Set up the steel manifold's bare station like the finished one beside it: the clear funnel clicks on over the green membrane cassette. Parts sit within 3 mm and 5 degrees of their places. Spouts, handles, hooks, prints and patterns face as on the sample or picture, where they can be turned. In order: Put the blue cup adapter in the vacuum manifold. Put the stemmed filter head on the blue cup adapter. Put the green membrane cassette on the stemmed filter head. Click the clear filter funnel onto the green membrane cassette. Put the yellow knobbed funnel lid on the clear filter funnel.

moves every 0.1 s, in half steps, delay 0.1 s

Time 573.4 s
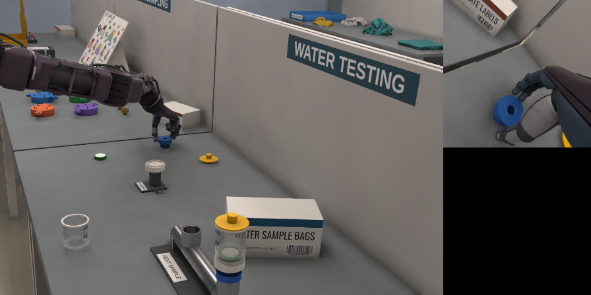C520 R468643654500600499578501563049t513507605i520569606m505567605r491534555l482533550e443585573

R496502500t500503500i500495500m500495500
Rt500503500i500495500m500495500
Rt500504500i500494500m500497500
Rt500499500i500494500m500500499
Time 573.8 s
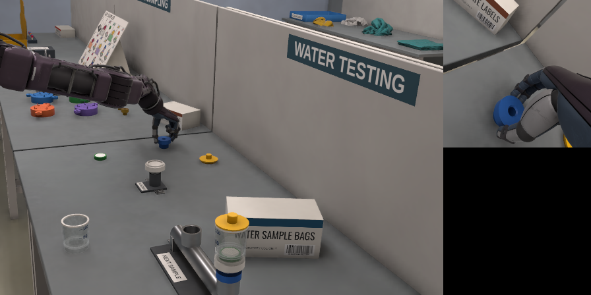C520 R468644654500600499578500563041t513509605i520564606m505562606r491534555l482533550e442585573

Ri500494500
Rt500504499i500498499m500497499
Rt500510499i500498499m500495499r500500498l500500498
Rt500509499m500496500l501500498
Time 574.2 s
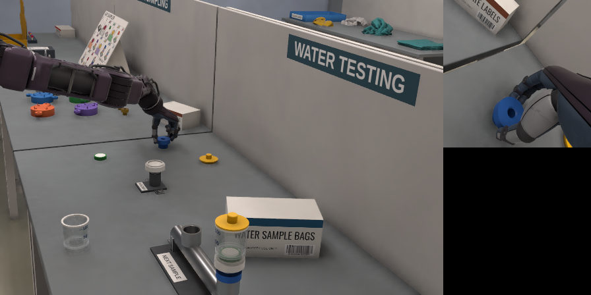C520 R468644654500600499578500563040t513508605i520559606m505561605r491534555l482533550e442585573

R498494500r500500498
R498488500r500500498l501500498
R498476500t501506500m500496499r500500498
R498462498r500500498l500500498
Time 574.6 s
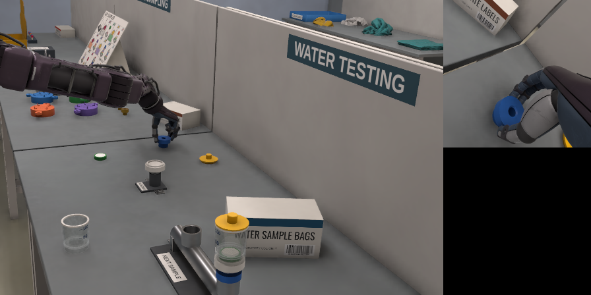C520 R468644654500600499578500563038t513510604i520561605m505561605r492534553l482533548e443585573

R502432488500502500500t501507500r500500498
R508408474500504500500r500501498l500501498e540450468
R516400446500510500500t500508499i499496499m500496498e552444446
R525410418500514500500t500509499m500495498r500501498e558438426
